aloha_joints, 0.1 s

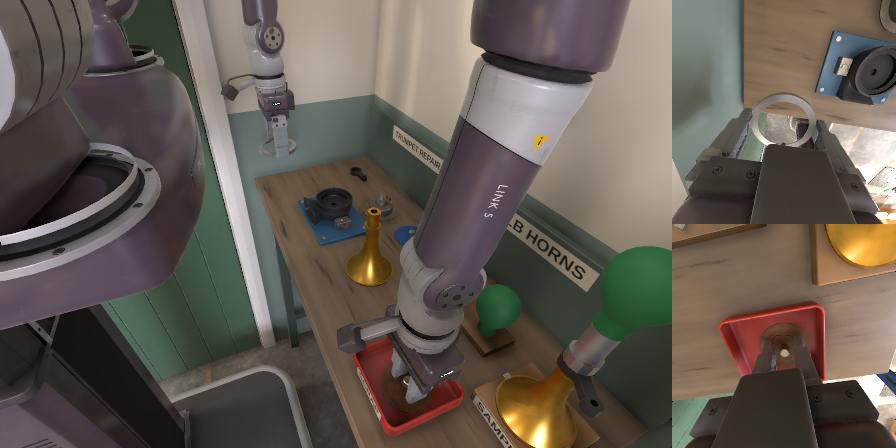R joints 12 55 35 98 0 -8 -13, 343 -250 18, 0 0 -100, 1 -100 0, 28. L joints 26 31 35 116 -7 -2 -19, 308 306 135, 1 0 -100, -2 -100 0, 87. Torso joints 856. Base. Camera 168 -416 474, 29 72 -63, 93 -37 0
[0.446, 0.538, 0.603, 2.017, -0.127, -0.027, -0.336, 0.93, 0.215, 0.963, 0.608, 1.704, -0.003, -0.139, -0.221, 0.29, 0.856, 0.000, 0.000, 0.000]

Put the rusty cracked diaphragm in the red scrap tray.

[0.447, 0.537, 0.604, 2.017, -0.127, -0.028, -0.337, 0.81, 0.212, 0.886, 0.607, 1.766, -0.001, -0.123, -0.220, 0.29, 0.856, 0.000, 0.000, 0.000]
